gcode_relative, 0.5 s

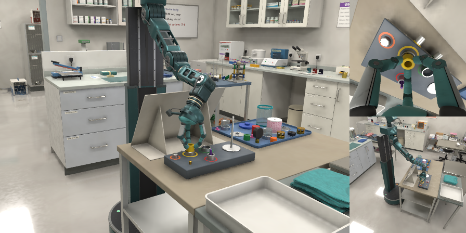R 626 4 82, 0 0 -100, -38 92 0, 26, tips 0 -21 152, 19 11 152, -18 10 152. Base. Camera 1700 -431 508, -91 31 -26, 32 95 1

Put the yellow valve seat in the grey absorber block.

G91 G1 X0.1 Y0.2 Z-3.8 A0.0 B0.0 C0.0 S10.4
M100 (index) -0.8 -0.4 -1.0
